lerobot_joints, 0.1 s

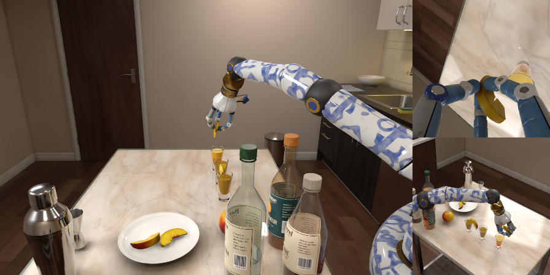R joints 88 58 -22 32 20 66 -145, -1 -732 1110, -5 -44 -90, 69 63 -35, 8, tips 0 -10 144, 12 6 145, -11 5 145. Torso joints 575. Camera 800 27 1444, -66 -67 -33, -71 70 -1
{"j1.pos": 88.4, "j2.pos": 57.7, "j3.pos": -21.7, "j4.pos": 31.5, "j5.pos": 19.6, "j6.pos": 66.4, "j7.pos": -145.5, "grip.pos": 6, "thumb_x.pos": 0.0, "thumb_y.pos": -10.4, "thumb_z.pos": 144.2, "index_x.pos": 12.3, "index_y.pos": 5.7, "index_z.pos": 145.2, "middle_x.pos": -11.2, "middle_y.pos": 5.2, "middle_z.pos": 144.8, "t1.pos": 575.4}

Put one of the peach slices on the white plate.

{"j1.pos": 88.3, "j2.pos": 57.4, "j3.pos": -21.5, "j4.pos": 31.9, "j5.pos": 19.7, "j6.pos": 66.5, "j7.pos": -145.6, "grip.pos": 0, "thumb_x.pos": 0.0, "thumb_y.pos": -7.2, "thumb_z.pos": 142.3, "index_x.pos": 4.3, "index_y.pos": 2.2, "index_z.pos": 141.4, "middle_x.pos": -3.4, "middle_y.pos": 3.0, "middle_z.pos": 141.5, "t1.pos": 575.4}
